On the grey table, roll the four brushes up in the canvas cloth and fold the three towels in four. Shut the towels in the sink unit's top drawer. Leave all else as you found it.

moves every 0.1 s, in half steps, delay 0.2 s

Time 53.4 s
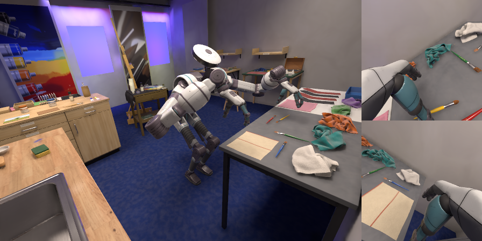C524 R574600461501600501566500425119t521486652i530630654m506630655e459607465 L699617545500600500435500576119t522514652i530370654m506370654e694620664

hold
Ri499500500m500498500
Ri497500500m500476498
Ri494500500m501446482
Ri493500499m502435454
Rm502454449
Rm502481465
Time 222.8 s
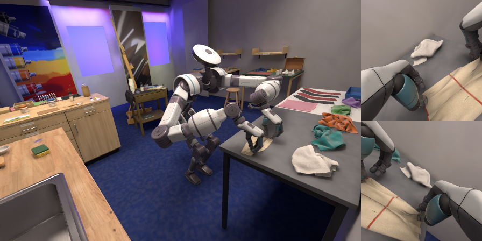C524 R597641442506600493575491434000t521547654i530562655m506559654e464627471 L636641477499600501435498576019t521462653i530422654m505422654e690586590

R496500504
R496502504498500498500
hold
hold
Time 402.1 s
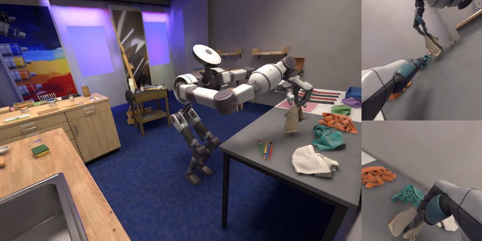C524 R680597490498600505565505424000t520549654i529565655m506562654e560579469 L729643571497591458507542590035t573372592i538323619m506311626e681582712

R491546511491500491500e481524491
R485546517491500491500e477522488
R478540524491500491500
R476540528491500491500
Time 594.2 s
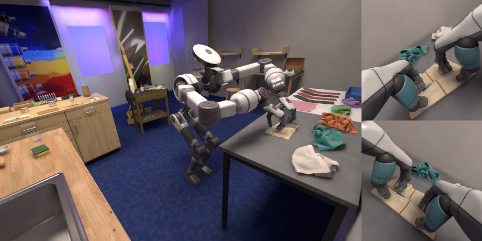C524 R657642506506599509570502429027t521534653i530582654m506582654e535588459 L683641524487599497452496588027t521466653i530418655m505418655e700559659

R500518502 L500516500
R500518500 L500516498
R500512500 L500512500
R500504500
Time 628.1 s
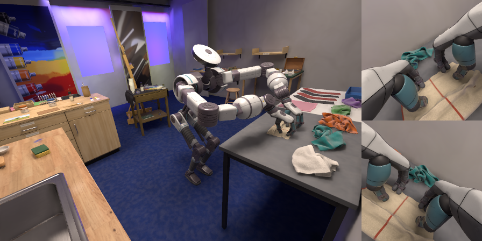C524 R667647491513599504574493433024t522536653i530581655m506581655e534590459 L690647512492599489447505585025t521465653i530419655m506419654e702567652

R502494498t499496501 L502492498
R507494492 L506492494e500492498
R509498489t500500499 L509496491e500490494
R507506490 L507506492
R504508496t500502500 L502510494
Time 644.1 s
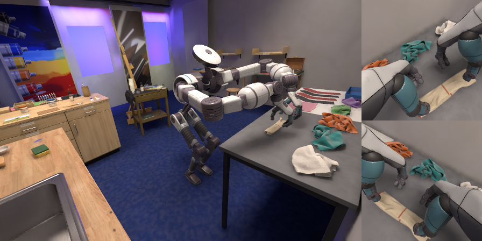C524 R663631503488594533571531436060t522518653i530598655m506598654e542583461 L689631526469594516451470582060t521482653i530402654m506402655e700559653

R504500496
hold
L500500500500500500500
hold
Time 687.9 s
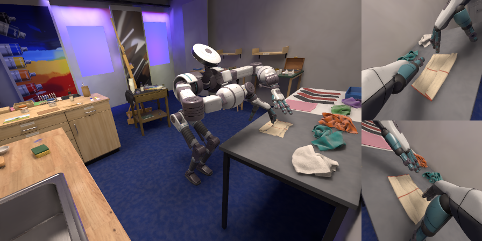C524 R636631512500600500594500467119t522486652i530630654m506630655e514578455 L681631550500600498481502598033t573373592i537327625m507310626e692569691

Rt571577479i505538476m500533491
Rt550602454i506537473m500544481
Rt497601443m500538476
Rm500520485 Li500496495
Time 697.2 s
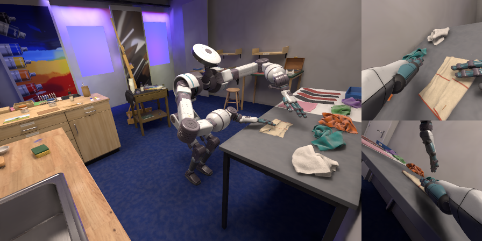C524 R635662523540591486585458470035t573628592i538677619m506690626e505614460 L691630532498600503468497595035t573372592i538323619m507310626e698559669

hold
Lt512509505i499506507m500503503
Lt527539525i496518519m499512512
Lt517575546i494529525m499532522
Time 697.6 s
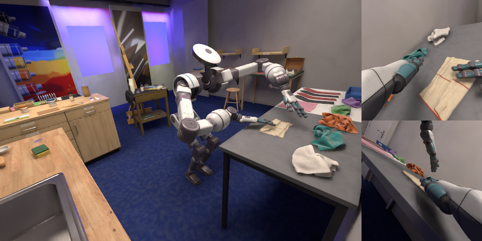C524 R635662523540591486585458470035t573628592i538677619m506690626e505614460 L691630532498600503468497595035t573373592i538323620m507310626e698559669

Lt474602555i494538525m499546522
Lt426601536m500544514
Lt438565513i498516507
Lt461533498
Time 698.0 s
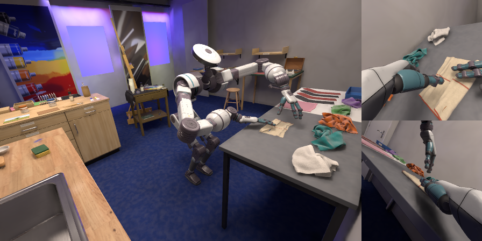C524 R635662523540591486585458470035t573628592i538677619m506690626e505614460 L691630532498600503468497595098t562480654i531364651m506360653e698559669

Lt486513497
Lt493500499i500505501m500501500
L502502496502500500500t497492501i500508501m500505500
L505502490504498502500t499488501i500510501m500508500
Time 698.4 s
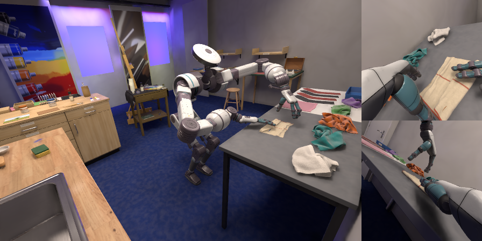C524 R635662523540591486585458470035t573628592i538677619m506690626e505614460 L691630532498600503468497595119t522513652i530372654m506370654e698559669

L507504482508496507500t500489500i500509500m500510500
L510508475511496511500t500493500i500509500m500510500
L510510467515494513500t500497498i500510500m500510500e506482438
L515512461517492515500t500498498i500510500m500511500e505478428
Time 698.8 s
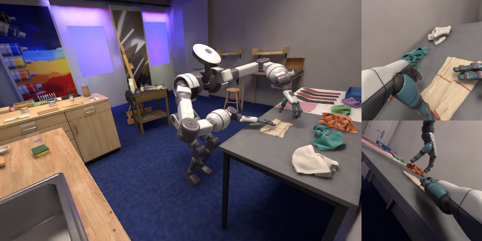C524 R635662523540591486585458470035t573628592i538677619m506690626e505614460 L692630530495600506466492594097t522499656i530384655m506380654e698558666

L515510457517490517500t500495500i500510500m500511500
L515512457517490517500t500492500i500510500m500511500
L515512457517492515500t500490500i500511500m500510500
L517512457519492515500t500489500i500511500m500510500
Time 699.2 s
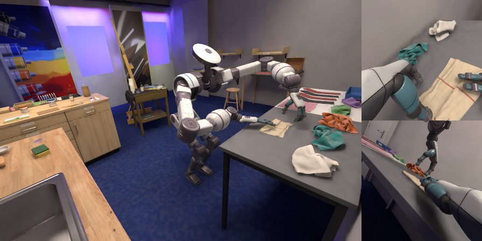C524 R635662523540591486585458470035t573628592i538677619m506690626e505614460 L694633522482597518463477590079t522495653i530397655m506394654e700555652

L515512457519492517500t500489500i500511500m500511500
L515512457519490517500t500489500i500511500m500511500
L515514457517490515500t500490500i500505500m500511500e492502421
L517514457517492515500t500490500i500504500m500504500
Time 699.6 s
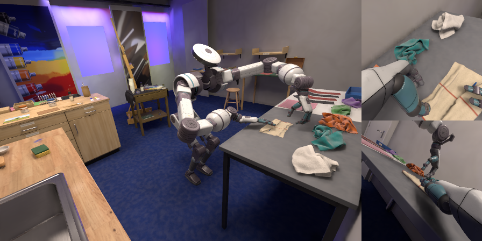C524 R635662523540591486585458470035t573628592i538677619m506690626e505614460 L697635514469590529462460583051t522481653i530411655m506407654e700555635

L515514459517492515500t500495500i500501500
L515514459519492515500t500492498i500508498m500503499
L515512461517492515500t499500500i500501500m500502500
L512512467515492513500t500498500m500502500
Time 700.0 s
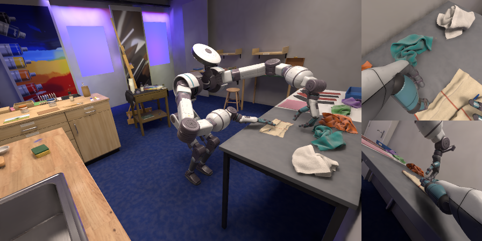C524 R635662523540591486585458470035t573628592i538677619m506690626e505614460 L700638504455580539462443573033t522470653i530418654m506414654e697559614

L508510476511494509500t500494499i500503500m500501500
L505504484508496507500t500501500i500499500m500499500
L503502492t500502500i501500500m500499500
Lt500502501i500497500m500500501
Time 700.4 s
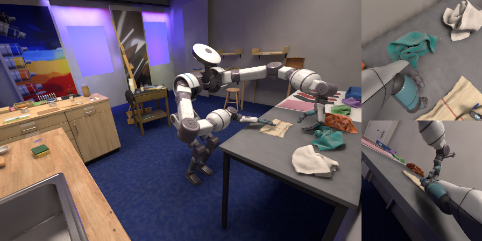C524 R635662523540591486585458470035t573628592i538677619m506690626e505614460 L701639499447573543464434566027t522466652i530420654m506416654e694562604

hold
Lm500501500
L500500498t500499500
R502494494502500502500
R505484490504502506500
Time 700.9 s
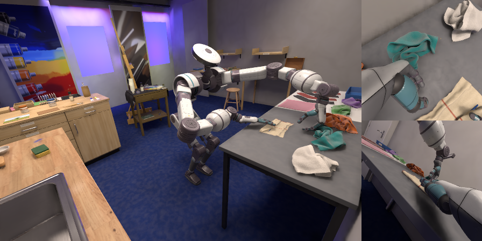C524 R635662523540591486585458470035t573628592i538677619m506690626e505613460 L701640499446572544464434566031t521468653i530417654m506416655e694563602

R511470481505504512500
R518456473507504517500e525440486
R525442464509506521500e533422484
R527432456510508525500e535414487
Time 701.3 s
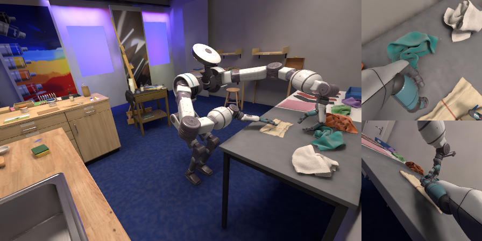C524 R637658520534593488587464467035t573628592i538677619m506690626e507610459 L701640498446572544464434566030t522468653i530417654m506417654e694563601

R532426452510510527500e541410491
R532424452510510529500
R527430456510508527500
R523440462510506523500
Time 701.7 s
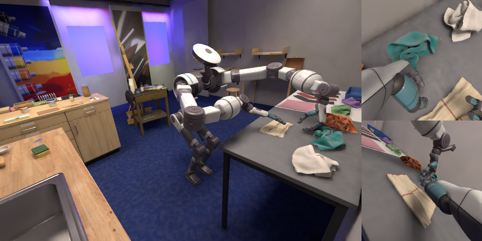C524 R642644511517598493590482460035t573628592i538677619m506690626e514593456 L701640498446572544464434566030t522468653i530417654m506417654e694563601

R518456471507506517500
R514468479505504510500
R507484488
R502494494500502502500
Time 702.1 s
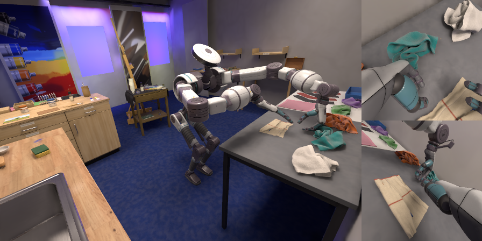C524 R645633504502600499589498455035t573628592i538677619m506690626e520581456 L701640499446572544464434566030t522468653i530417654m506417654e694563601

hold
R500500500500500500500
hold
hold
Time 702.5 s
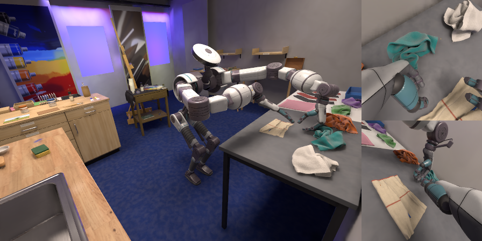C524 R646631503500600500589500454035t573628592i538677619m506690626e521579456 L701640499446572544464434566030t522468653i530417654m506417654e694563601

Rt506496502i499497504m500499501
Rt525471518i497485516m500489510
Rt523436541i495474524m500474520
Rt490405555i494465525m500459522
Rt435393543i495467519m500462516
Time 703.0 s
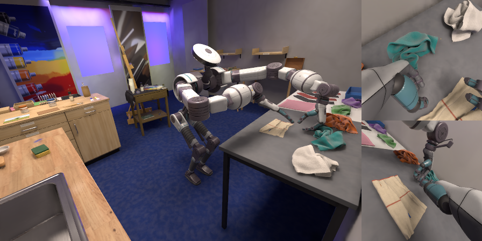C524 R646631503500600500589500454043t591611602i536668630m506682633e521579456 L701640499446572544464434566030t522468653i530417654m506417654e694563601

Rt429423520m500473508
Rt456459501m500483503
Rt486483496
Rt492498499i500499500 Li500499500
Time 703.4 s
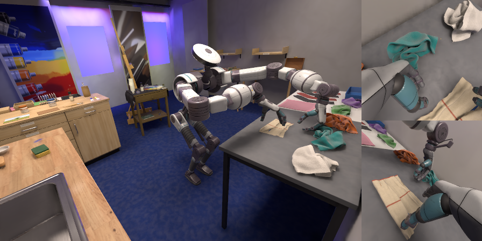C524 R646631503500600500589500454112t541502656i530631653m506639653e521579456 L701640499446572544464434566030t522468653i530417654m506417654e694563601

R504502500500502500500t493505500i500496501m500495500 L498500506496500498500
R508506499502504498500t495510501i500494501m500492501 L491500513492500493500e509482537
R510508499502506498500t499510500i500494499m500490500e506500500 L487500519489500489500
R510506499502506498500t500510500i500495498m500489500 L484498521487500489500
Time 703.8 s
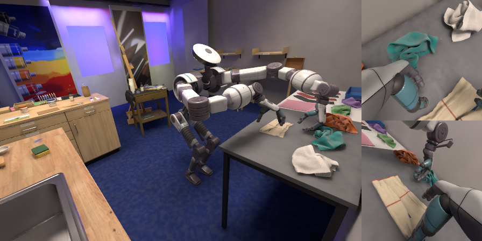C524 R646631503500600500588500453112t522493653i529623656m506628654e522580456 L701640499447574543464435567031t522467653i530416654m506417654e695562605

R512504499500506498500t500510500m500490500 L485498519487500489500
R510510499500506498500t500510500i500495499m499490500 L484502521487498491500
R512510497502506498500t500511500i500493500m499490500 L485502519487498491500
R512508497502506498500t500511500i500491500m500489500 L487500519487500491500
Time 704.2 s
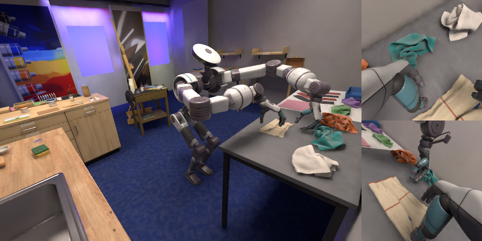C524 R649633503502600501586499450089t522506653i529615654m506614655e524580457 L698640503454581536459445572031t522467653i530416654m506417654e697559616

R510506499502506496500t500510500i500490500m500489500 L485500519489500489500
R510506499502506496500t500509500i500489500m500489500 L484500521489500489500
R510508499502506498500t500508500i500489500m500489500 L485500519487500489500e505488546
R512508499500506498500t500508500i501489500m500489500 L487500519487500491500e503486544
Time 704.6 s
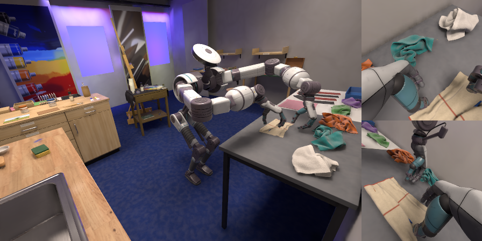C524 R651634502504600503584498446063t522519653i529604654m506600655e525582457 L695640507460587528454455577031t522467653i530416654m506417654e699557626

R512508499500506498500t500508500i501490500m500489500 L486500521487500491500e503492542
R510510497502506498500t500507500i500490500m500495500 L484504521489500491500e503498542
R510504497502506498500t500503500i500496500m500496500 L485500519489500489500
R510506497502506498500t500503500i500496500 L485502519487500489500
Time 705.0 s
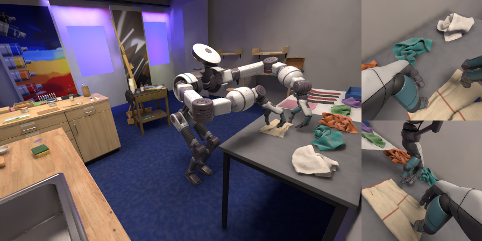C524 R653636502505600504582498442039t521529653i530590654m506586655e527583457 L693641510467592519452466581031t522467653i530416654m506417654e700555635

R510508499502506498500t500503499i500498500m500497500 L485500519487500489500
R512508499502506498500t500500499i500501500m500499500 L486502521487500491500
R512508499500506498500t500499500i500499500m500501500 L485502519489500491500
R510508497500506496500t500500501m500501500 L484502521489498491500
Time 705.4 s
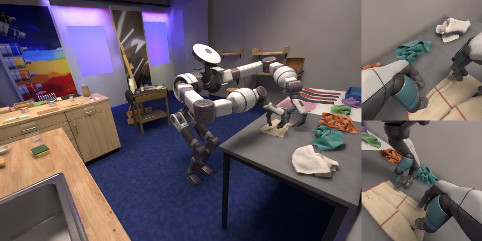C524 R655637502507600505579498439031t522532653i530585654m506583655e529585458 L690641513473596512450476583031t522467653i530416654m506417654e700555641

R510508499502506496500 L483502519489500491500
R510508499502506498500t500501500 L484502521487500489500
R512506499502506498500 L485502519487500489500e501520540
R512508497500506498500 L487502519487500491500e501526540
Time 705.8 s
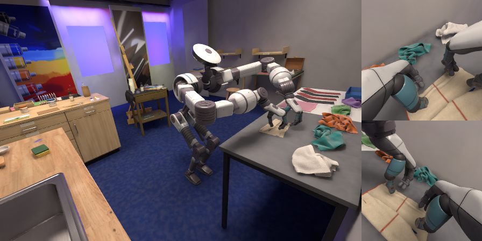C524 R658639501509599506577497436031t521532654i530584654m506584655e530587458 L687641517480598503448487584031t522467653i530416654m506417654e700556649

R508512499500504498500 L489508515491500491500e502528530
R502522500 L491516509492500493500e501520516
R500526500 L496520504494500496500e501514510
R500528500 L498522502494500496500
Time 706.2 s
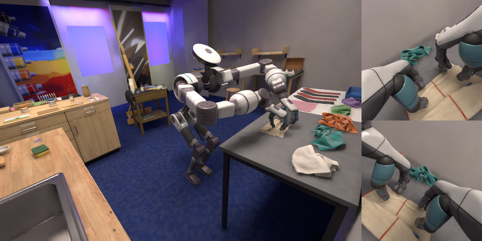C524 R660641501510599506574496433031t522533653i530584654m506584655e532589459 L685642521488599494447499585031t522467653i530416654m506417654e700562658

R500520500 L498518502
R500514500 L498512502
R500510500e500498500 L500510500
R500510500 L500510500
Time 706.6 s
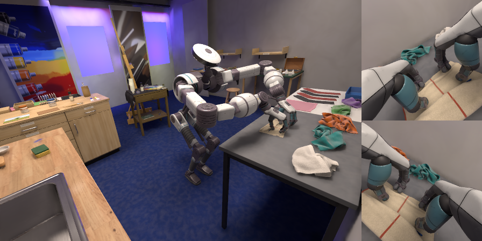C524 R660646501510599506574497433031t522532653i530584654m506584655e532591459 L684646521491599490447503585031t522467653i530416654m506417654e700564658

R500506500 L500508500
hold
Lt500501500
Lm499499500
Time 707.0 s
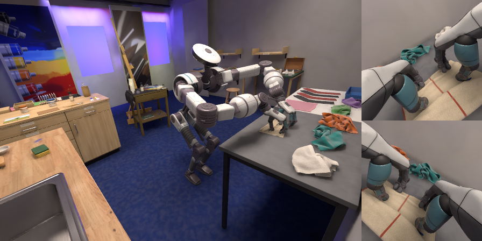C524 R660647501511599506574496433031t522533653i530584654m506584655e532591459 L684647521491599490447504585031t522467653i530416654m506417654e701564658

Rt500498500i500501500m500501500 Lt500502501i500499501m499497501
R500506500504500502500t499494500i500504500m500505500 L500508502t500506500i500495500m500493501
R498504500506500504500t499489500i500508500m500509500 L498508504502500502500t500511500i500492500m500488501
R498504502506500504500t500485500i500509500m500513500 L498508504t500515500i500492500m500486501
R496502502m500513501 L498506506502500502500t500515500m500486501
R496504504t500497500m500511501 L498506506t500511500m500488501
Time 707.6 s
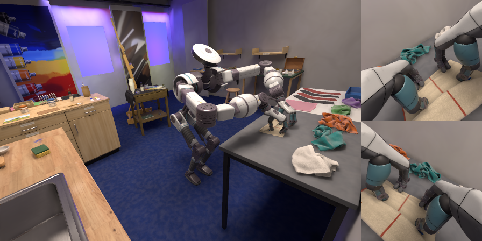C524 R660647501509599508574499433043t521526653i530590654m506588653e532591459 L684647522490599491447503585042t522473653i530410655m506411653e701564658

R496504504t500502500 L498506506t500508501i500499500
R498504504t500503500 L498508504t499505501m500493502
R498504502 L498508504t500498500i500502500m500497501
R498504502m500502501 L498508504t500489499i500506499m500503500
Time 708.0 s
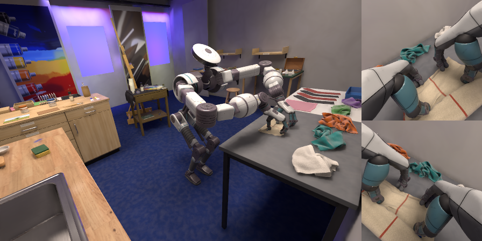C524 R659647502509599509574500433055t521520653i530594654m506598653e532591459 L683647523490599491447502585059t522483653i530406655m506401654e700564659

Rm500501502 Lt501481497i500511498m500507499
Rm500499502 L500508502t501478497i500512498m500509499
Lt501486498m500509499
Rm500498501 Lt500498500i500503500m500506500
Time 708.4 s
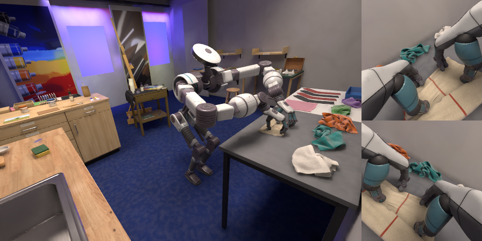C524 R658647503509599509574499433055t521521653i530594654m506599654e532591459 L683647523490599491447503585039t522469652i530415653m506403654e700564660

Rm500497501 Lt499501501i500501501m500506501
Lt499500500i500502500m500506500
R500504500m500496500 L500504502t499501501i500501500m500505500
R500498500 L500498502t500502501m500504500
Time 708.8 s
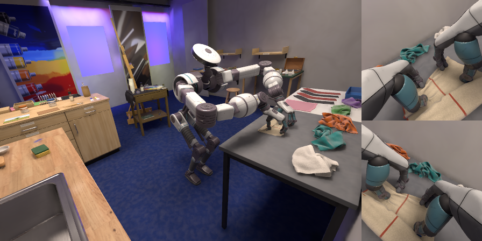C524 R658647502509599508574499433054t521521653i530594654m506598655e532591459 L683647523490599491448503585027t522462651i530420653m506408654e700564660

R500494502m500495499 L502494502t500504501i500499501
Lt500503501
Rm500500499 Li500499501
Rm500501500 L500500500t500502501
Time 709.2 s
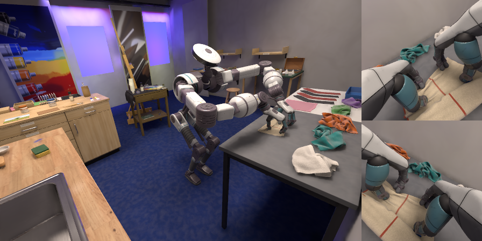C524 R658646503508599509574500433052t521521653i530594654m506594655e532591459 L683646523490599491447502585026t522463652i530421653m506413654e700564660

hold
R500498500t500502500i500498500m500498500 L500498500t500499500i500502500m500502501
R500492500t500506500i500494500m500494500 L500492500t500494499i500504499m500503500
R502488498t500509500i500491500m500491500 L500488500t500492498i500505498m500504499
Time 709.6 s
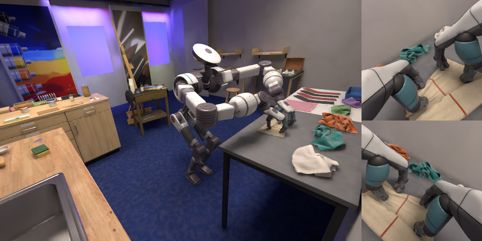C524 R658646503508599509574500433052t521522653i530594654m506593655e532591459 L683646523490599491447502585029t522466653i530420654m506414654e700564660

R506490494498500498500t500510500i500490500m500494500 L500490502498500500500t500493498i500504499m500503499
R511494491496500496500t500504500i500495500m500495500 L502494502496500498500t500495499i500503500
R513498489494500496500t500503500i500496500m500496500 L502496502t500506502i500494502m500500501
R515498489494500496500t500503500e506492500 L502496500496500496500m500501501
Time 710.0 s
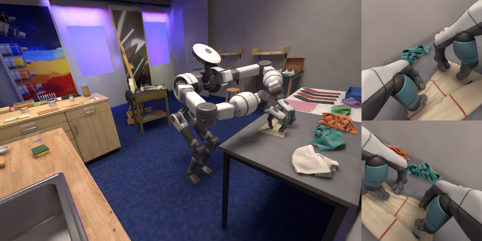C524 R659644502510599508574498433032t522531653i530583654m506585655e532590459 L683644524490599490447503585016t522458651i530425653m506418653e700564661

R515498489494500496500t500501500i500499500m500499500e506494500 L502496500496500496500
R513496489t500507499i500495499m500497499 L500498502496500498500
R513498491496500498500t500501500i500499500m500499500 L502496502496500498500
Rt500503500i500498500m500499500
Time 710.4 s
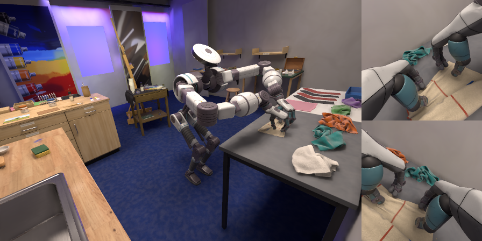C524 R662643499512599505574494433026t522534653i530580654m506581654e533589459 L683643524493599488447507585025t522465653i530419655m506418654e700565663

R502500498498500498500t500499500i500502500m500501500
Rt500499500i500502500
hold
R502504500 L502504500
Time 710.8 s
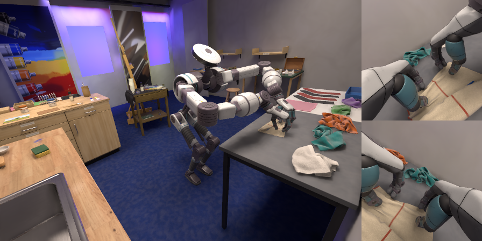C524 R664643498513599503574492433025t522536653i530580654m506581654e533590459 L684643524493599487447508585026t522465653i530419655m506418654e700565664

R504514500498500500500 L506516500504500500500
R504522498498500498500 L508522501
R502520498 L504520500
R500514498 L500512502
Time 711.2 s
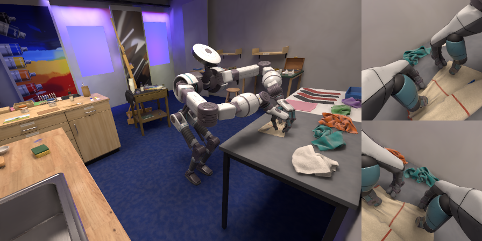C524 R664645498513599502574492433026t522535653i530581654m506581654e534590459 L684645524493599488447506585026t522465653i530419655m506418654e700565663

R500508502 L498508502500500498500
R500508502 L498510502t500501500
R500508500
Rt500498501
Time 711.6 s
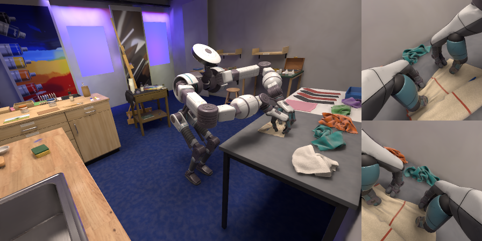C524 R664647498514599502574491433025t521536653i530581654m506581654e534593460 L684647524494599489448507585024t522463653i530419655m506418654e700566662

Lt500503501
Lt500504501
Rt500500501i500498500m500498500 Lt500500501i500504500m500503500
Rt500503500i500496500m500496500 L502510498t500497501i500506500m500505500
Rt500504500m500496500 Li500506500m500505500
Rt500505500i500496500m500496500 L502510498t500495500i500506500m500505500
